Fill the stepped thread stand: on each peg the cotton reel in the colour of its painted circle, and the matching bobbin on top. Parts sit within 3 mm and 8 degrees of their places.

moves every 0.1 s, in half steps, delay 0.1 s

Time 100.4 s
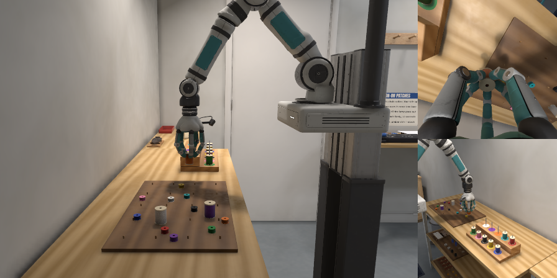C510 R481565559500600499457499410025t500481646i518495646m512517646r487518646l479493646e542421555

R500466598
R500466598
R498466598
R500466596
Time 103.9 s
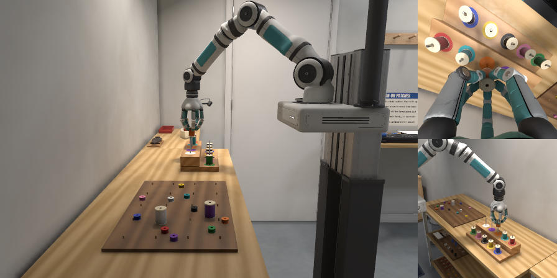C510 R479556643500600500457500410025t500481646i518495646m512517646r487518646l479493646e543433592

R500538500
R502540498
R502534498
R502526498
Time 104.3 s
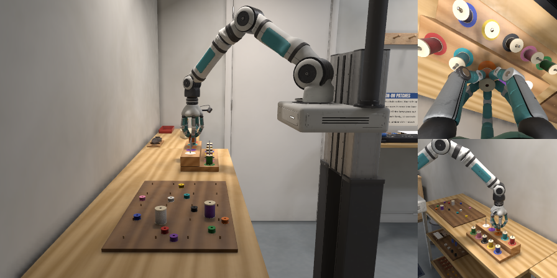C510 R479565643500600500457500410025t500481646i518495646m512517646r487518646l479493646e541438594

R502516498
R502508498
R502502498
hold
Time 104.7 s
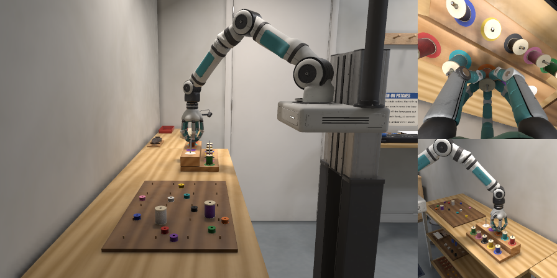C510 R479569643500600500457500410025t500481646i518495646m512517646r487518646l479493646e540439595

hold
Rt500508496i489502494m492493495r507490494l509505495
Rt500503498i496501498m497497498r503497498l503502498
Rt500499500i501500500m500501500r500501500l499500500
hold
Rt500499500m500501500r500501500
Rt500499500i501499500m500501500l499500500
Rt500497500i503499500m502502500r498502500l497499500
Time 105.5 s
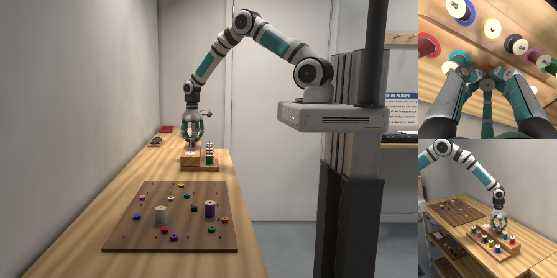C510 R479569643500600500457500410030t500479646i519494647m513518647r486520647l477493646e540439595

Rt500493500i508497500m504506500r496505500l493498500
Rt500491500i509497500m505506500r495507500l492497500
Rr497505500l494498500
Ri504498500r499502500l498499500
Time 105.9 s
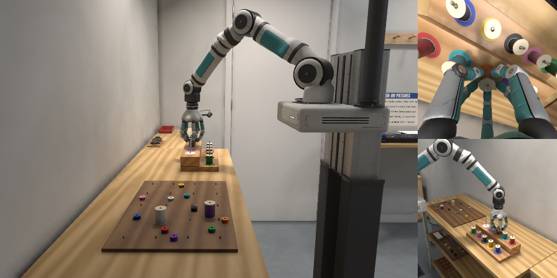C510 R479569643500600500457500410043t500471646i527492647m517523647r482525647l471490646e540439595

Rr500499500
R502496500
R502480500
R504460496
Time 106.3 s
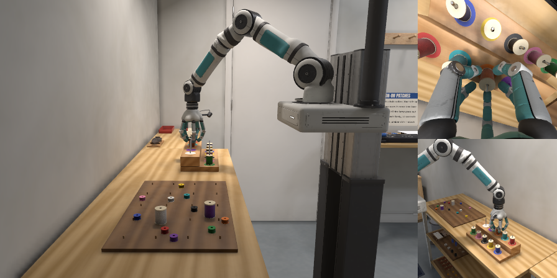C510 R479567643500600500457500410046t500469646i529490647m518525647r481525646l470490646e540438595

R506442482
R505432462
R508446434
R512470410
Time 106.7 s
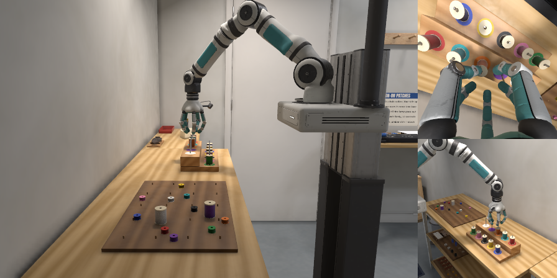C510 R480555635500600500457500410046t500469646i529490647m518525647r481525646l470490646e545429587

R513490398
R513504396
R513512398
R511512398
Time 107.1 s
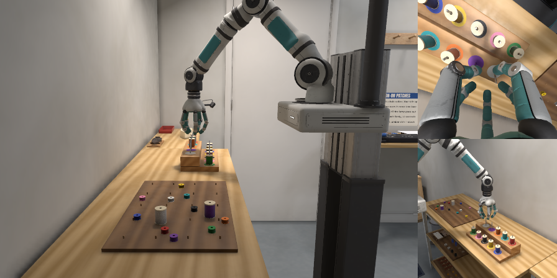C510 R483555612500600500457500410046t500469646i529490647m518525647r481525646l470490646e548422576

R513512398
R513512398
R513512400
R513512400
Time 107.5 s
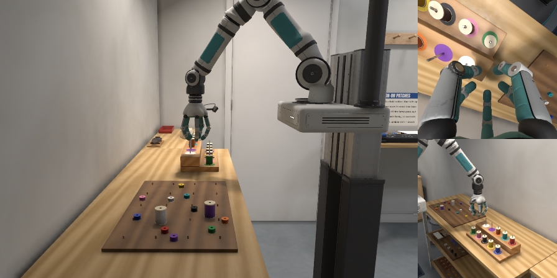C510 R486558589500600501457500410046t500469646i529490647m518525647r481525646l470490646e548418567

R513512400
R513512398
R513512398
R513512400
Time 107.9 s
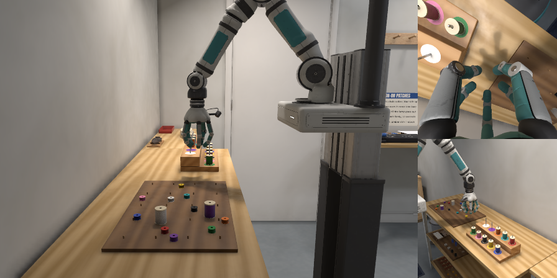C510 R489561566500600501457501410046t500469646i529490647m518525647r481525646l470490646e548416557

R513512400
R513512400
R515514400
R514512402
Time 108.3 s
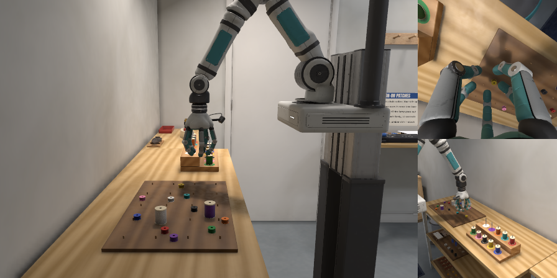C510 R492565543500600501457501410046t500469646i529490647m518525647r481525646l470490646e548417546

R512512402
R511512400
R513512400
R514512402
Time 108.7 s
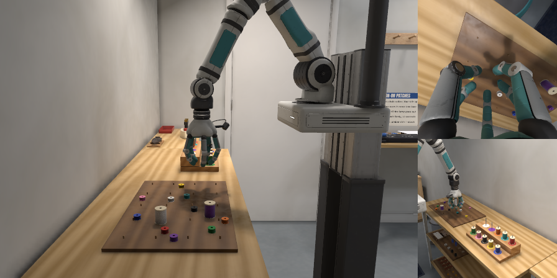C510 R495568520500600501457501410046t500469646i529490647m518525647r481525646l470490646e547419535

R514512402
R513512400
R513512400
R514512402
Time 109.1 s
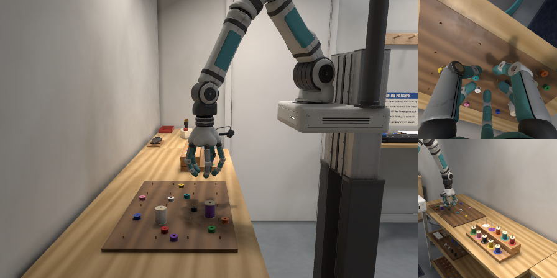C510 R498571497500600501457501410046t500469646i529490647m518525647r481525646l470490646e546422523

R514512402
R512512402
R512512412
R510512428
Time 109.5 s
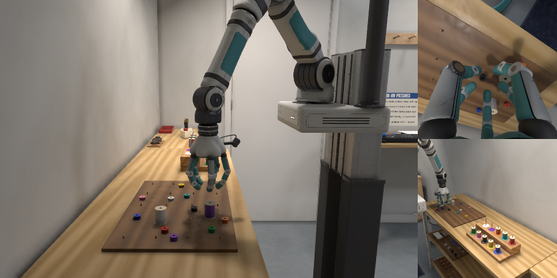C510 R500574475500600501457501410046t500469646i529490647m518525647r481525646l470490646e547428511

R507514452
R505514474
R504508490
hold
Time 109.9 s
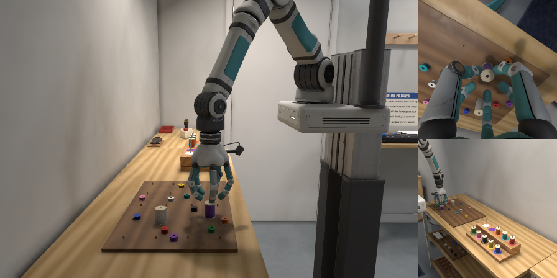C510 R501577468500600500457500410046t500469646i529490647m518525647r481525646l470490646e546431507

hold
hold
hold
R502498504
R502498506
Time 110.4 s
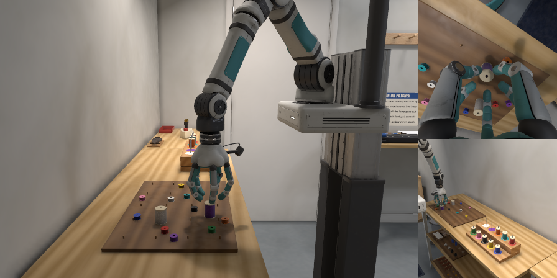C510 R501577468500600500457500410046t500469646i529490647m518525647r481525646l470490646e546431507

hold
hold
hold
R502516502t500503500i496501500m498497500r502498500l502501501
R502532504t500505500i495502500m497496500r503496500l504501501
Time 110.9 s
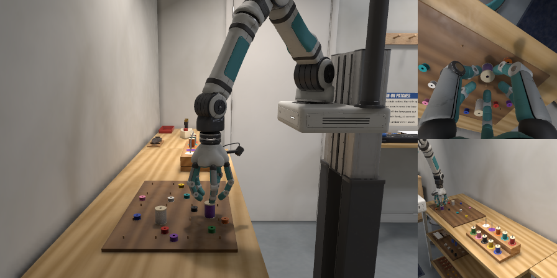C510 R501577468500600500457500410046t500469646i529490647m518525647r481525646l470490646e546432506

R502530504i495502500m497496500l504502500
R502518502t500505500i495502500m497496500r503496500l505502500
R502508502t500505500i495502500m497496500r503496500l505502500
Rt500505500i495502500m497496500r503496500l505502500
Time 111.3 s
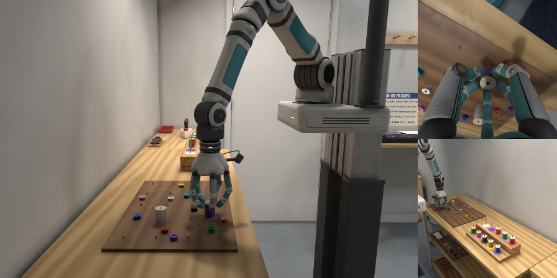C510 R501584468500600500457500410034t500475646i523492647m515520647r485521647l475492647e543435505

R502498502t500505500i494502500m496495500r503496500l506502500
R502496502t500505500i497501500m496495500r501500500l506502500
R502482506t500499499i499500499m500499499l506502499
R500468516t500503498i494502497m497495497r504495498l504501498
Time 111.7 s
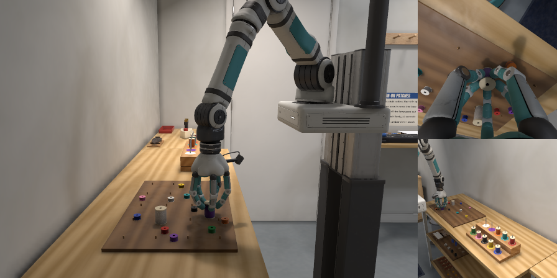C510 R501583468500600500457500410029t500479647i520493648m513518648r486519648l479494648e544434505

R497464544t500507496i488504494m493490493r507490494l509503494
R492468574t500511496i484506492m490487492r509487493l513504493
R488474594t500508497i487505494m492489494r507490494l511503494
R489476602i488505494
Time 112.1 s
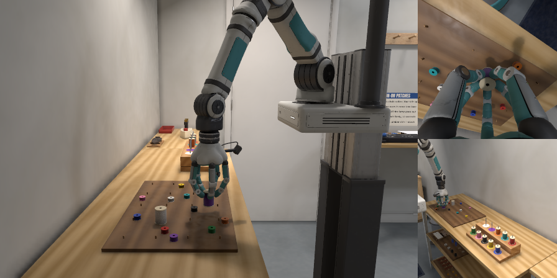C510 R500576480500600500457500410026t500480646i519493647m512517647r487518647l480494647e545427515

R489478604
R489478602t500509496i487506493m492488493r509489494l512504494
R489476602t500510495i485506492m491487492r510488493l514504493
R489476604t500511494i484507491m490486491r510487492l515505492
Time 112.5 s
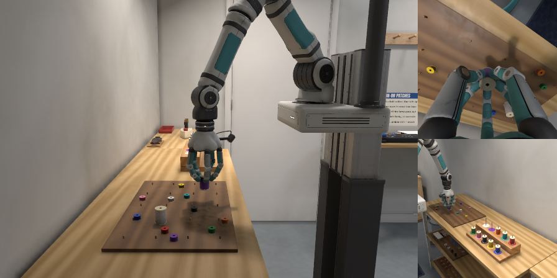C510 R496572503500600499457499410026t500480647i519493647m512517647r487518647l480494647e545422528

R491476604l515504492
R489478604
R489478604t500510495
R489478604
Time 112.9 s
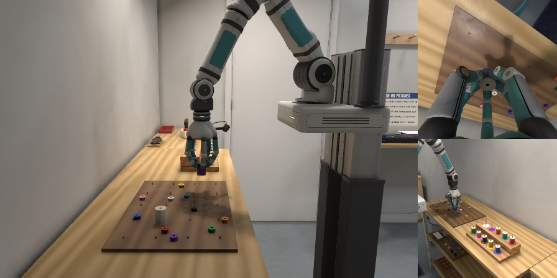C510 R493567526500600499457499410026t500481646i519494647m512517647r487518647l481494647e547418540

R489476602
R489476602
R489476604
R489478604
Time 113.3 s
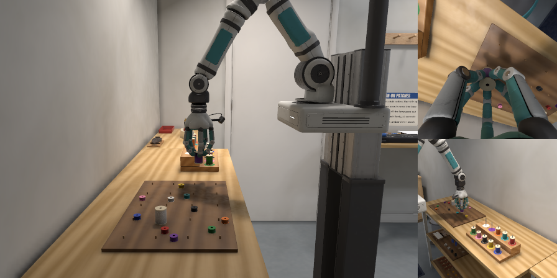C510 R490562549500600499457499410026t500480646i519494647m512517647r487518647l481494647e549416551

R489478604
R487476602
R489476602
R489478604
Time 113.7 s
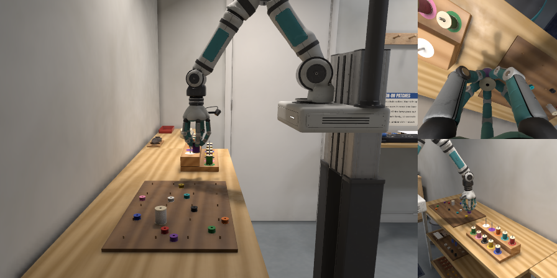C510 R487557572500600499457499410026t500480646i519494647m512517647r487518647l481494647e550416561

R489478602
R489478602
R489478602t500508496i487507492m491487492r509488493l513503493
R489478602i488506493m492489493r508490493l511503494
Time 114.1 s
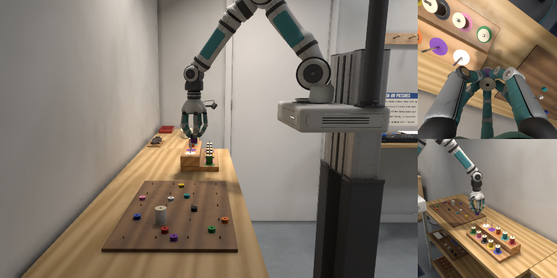C510 R483552595500600499457499410026t500480646i519494647m512517647r487518647l481494647e550418570

R489478602t500507497i489506494m493489494r508490494
R489478600
R490488590i488506493
R492500574
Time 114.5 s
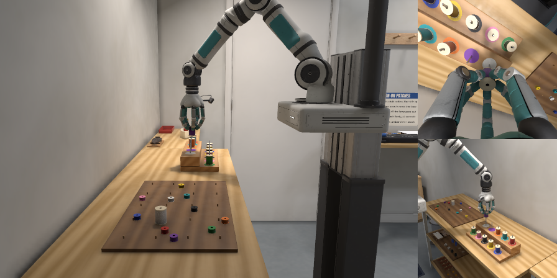C510 R480548618500600499457499410026t500480646i519494647m512517647r486518647l480494646e548422579

R495512546
R498520518i489506494l511503495
R502514504
R502504500
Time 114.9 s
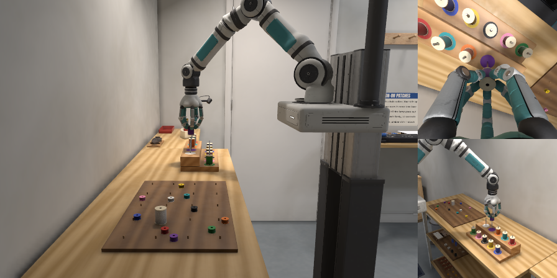C510 R479551626500600500457500410026t500480647i519494647m512517647r486518647l480494647e546426583

hold
R502498498
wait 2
R502498498
R502498496
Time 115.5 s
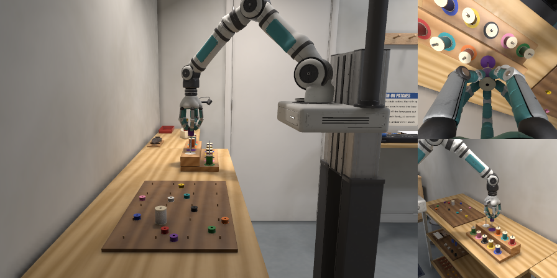C510 R479552626500600500457500410026t500480647i519494647m512517647r486518647l480494647e546426583

hold
hold
hold
R504504500
R504510500
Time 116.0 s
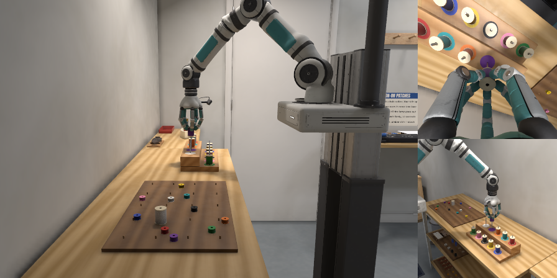C510 R479552626500600500457500410026t500480647i519494647m512517647r486518647l480494647e546426583

R502514498
R502518498
R502526500
R502534500
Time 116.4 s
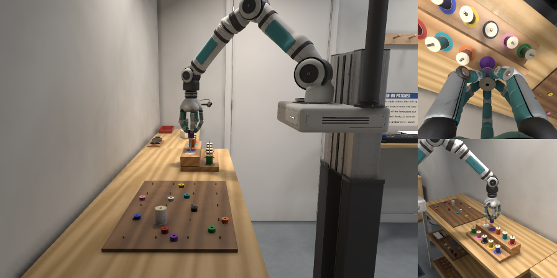C510 R479556626500600500457500410026t500480647i519494647m512517647r486518647l480494647e544428584

R502540500
R504540498
R502534498
R502526498
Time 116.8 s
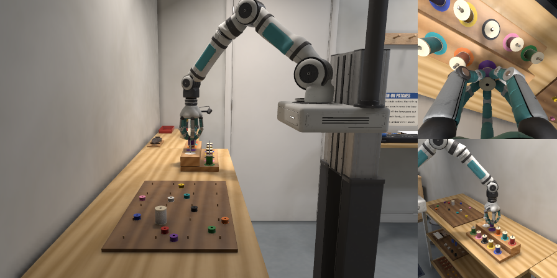C510 R479565626500600500457500410026t500480647i519494647m512517647r486518647l480494647e541432586

R502516500
R504508500
R502502500
hold
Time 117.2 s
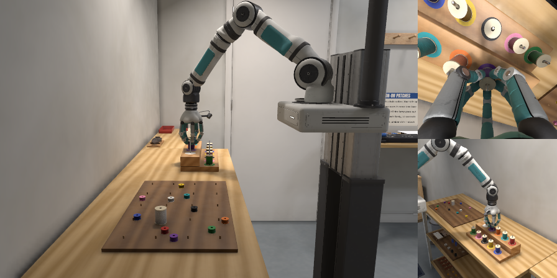C510 R479568626500600500457500410026t500480647i519494647m512517647r486518647l480494647e539434587

R502498498
hold
Rt500506497i492505496m495492496r507493496l509502496
R502498500t500502499i497502499m498497499r502498499l503501499
Rt500499500i501500500m500501500r499500500l499500500
Rr499500500
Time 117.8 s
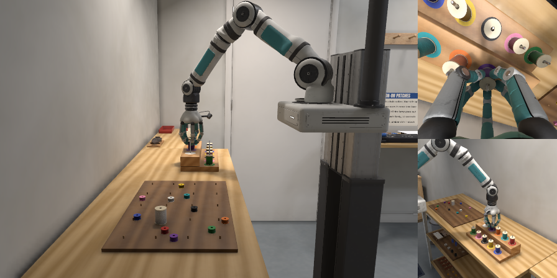C510 R479568626500600500457500410028t500479647i520493648m513518648r486519647l479494647e539434587

Rt500499500m500500499r500500499l499500500
Rt500499500i501500500m501500500r500501500l499500500
Rt500497500i503499500m502502500r499503500l497499500
Rt500494499i508497499m505506499r496506499l494498499
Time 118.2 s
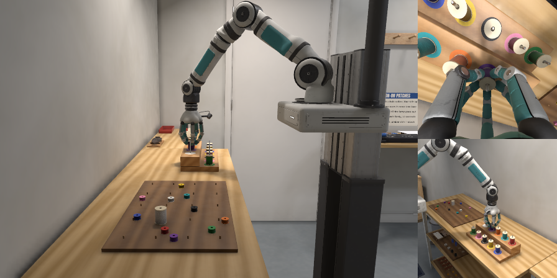C510 R479568626500600500457500410031t500477647i521493647m513519647r485520647l478493647e539434587

Rt500492499i509497499m505507499r495507499l493497499
Rt500494500m504505500r497504500
Ri503499500
hold
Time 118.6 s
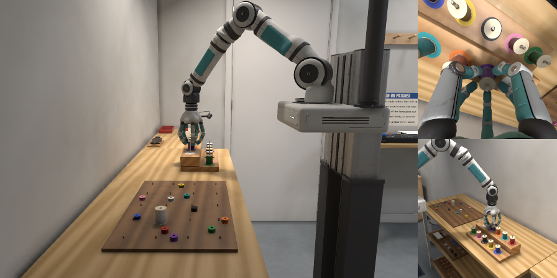C510 R479569626500600500457500410046t500470646i529490647m518525647r481526647l471491646e539434587

R502494500t500499500r501499500
R502480498
R502460496
R502440482
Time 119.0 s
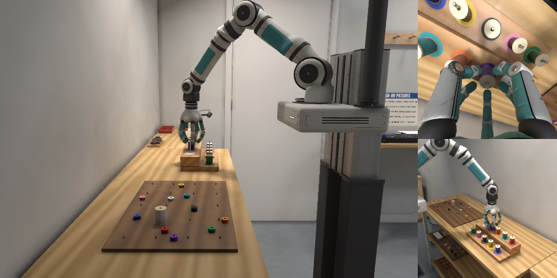C510 R479564626500600500457500410046t500469646i529490647m518525647r482525647l471490646e541431586

R499432460
R496448430
R494472406
R491494396
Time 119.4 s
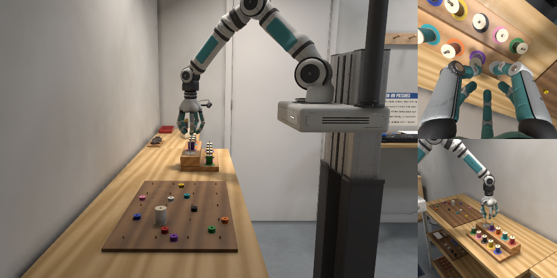C510 R478554611500600500457500410046t500469646i529490647m518525647r482525647l471490646e546423576

R491508394
R493514394
R495512396
R495512396
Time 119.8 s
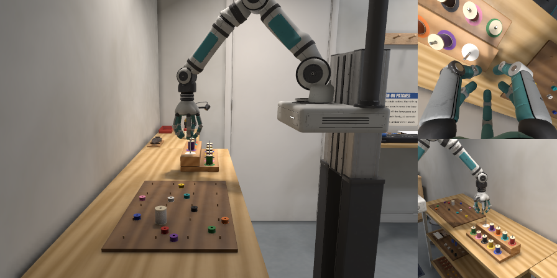C510 R476556588500600501457500410046t500469646i529490647m518525647r482525647l471490646e544421566

R493514396
R493514396
R493514396
R493514396
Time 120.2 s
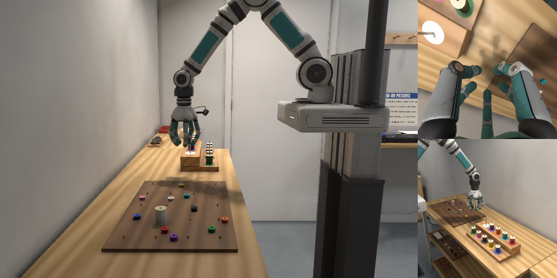C510 R475560564500600501457501410046t500469646i529490647m518525647r482525647l471490646e542421556

R493514398
R493512398
R493512396
R495514396
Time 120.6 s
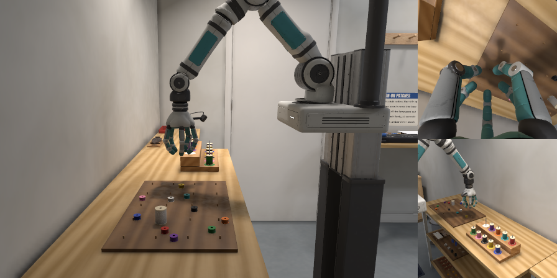C510 R473563540500600501457501410046t500469646i529490647m518525647r482525647l471490646e539423545

R493514398
R491512398
R493512398
R493512398
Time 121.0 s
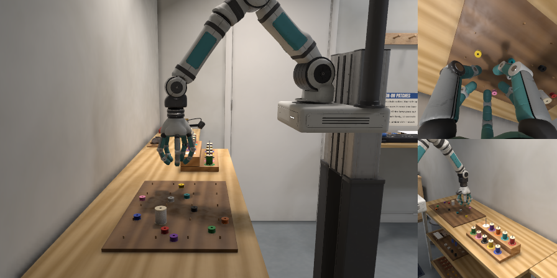C510 R471566517500600501457501410046t500469646i529490647m518525647r482525647l471490646e537427534

R495514398
R495514398
R493512398
R493512398
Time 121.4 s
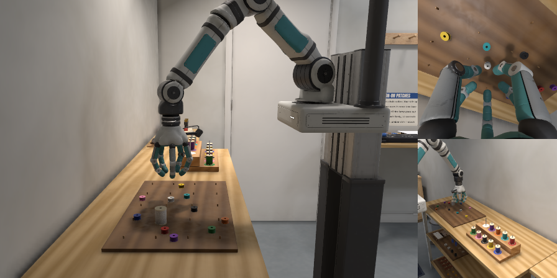C510 R470570493500600501457501410046t500469646i529490647m518525647r482525647l471490646e535433522

R493512398
R493512398
R494514400
R494514410
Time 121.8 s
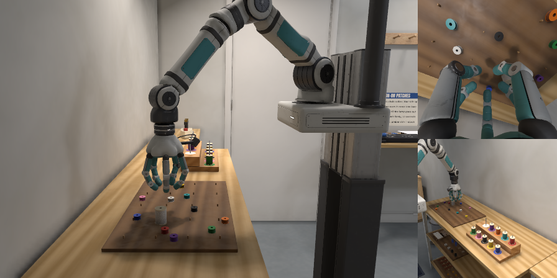C510 R468573470500600501457501410046t500469646i529490647m518525647r482525647l471490646e533442510

R496512426
R499512450
R499514472
R500510490
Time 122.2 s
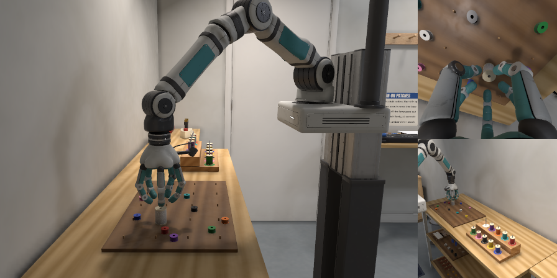C510 R468577457500600501457500410046t500469646i529490647m518525647r482525647l471490646e532450504

hold
hold
hold
hold
R502496504
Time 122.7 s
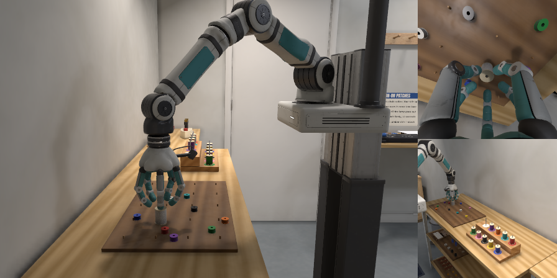C510 R468577457500600500457500410046t500469646i529490647m518525647r482525647l471490646e532450504

R502496506
hold
hold
hold
R502516502t500503500i497501500m497496499r502497500l502501500
